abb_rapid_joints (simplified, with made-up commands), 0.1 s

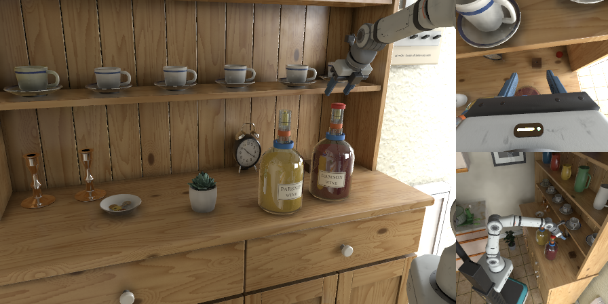R joints 59 10 95 6 36 -9, 389 -522 333, 38 -51 -77, -81 -59 0, 61. Torso joints 567. Base. Camera 340 780 521, 30 -90 -31, -95 -31 1
MoveAbsJ [58.9,10.2,94.7,5.7,35.8,-8.8], v10, fine, tool0;
g_MoveTo 60.7;
Set_torso [566.7];
Set_base [0.0,0.0,0.0];

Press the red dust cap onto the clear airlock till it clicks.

MoveAbsJ [63.1,13.6,94.6,4.7,33.6,-7.6], v400, fine, tool0;
